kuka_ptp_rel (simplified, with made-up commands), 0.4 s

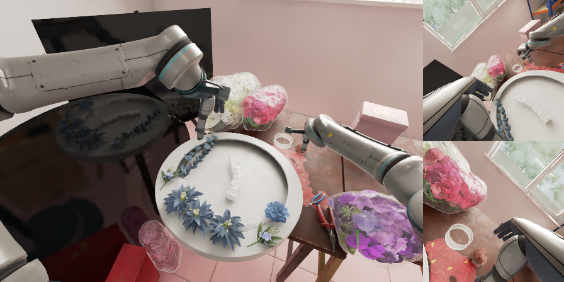R joints 100 12 50 49 65 39 -124, 802 -116 92, 25 -3 -97, 97 -7 25, 91, tips 15 -5 122, 21 100 120, 4 101 123, -12 101 119, -28 99 100. L joints 152 54 50 115 77 76 -153, 520 169 310, 0 0 -100, -99 10 0, 93, tips 15 10 122, 21 -103 119, 4 -105 123, -13 -106 119, -28 -102 98. Torso joints 670. Camera 128 28 631, 69 25 -68, 34 -94 0

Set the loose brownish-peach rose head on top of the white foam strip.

R: PTP_REL {A1 -3.38, A2 -1.36, A3 0.79, A4 -5.49, A5 2.16, A6 -1.41, A7 -2.26}
R: GRIP(91.2)
